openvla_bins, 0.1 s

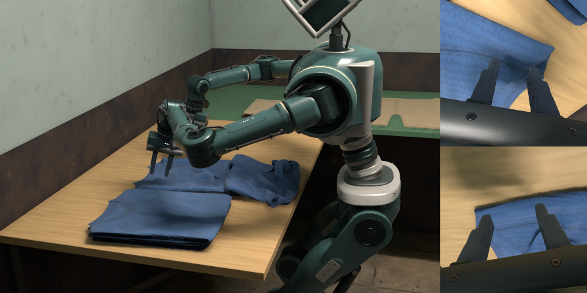R -117 -14 1938, -20 93 30, 95 26 -15, 53. L -188 76 1717, -23 89 40, -97 -18 -17, 35. Base. Camera 1489, -3 -94 -33

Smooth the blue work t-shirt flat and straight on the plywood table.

124 130 127 131 126 134 92 126 129 128 128 133 136 61 128 128 128
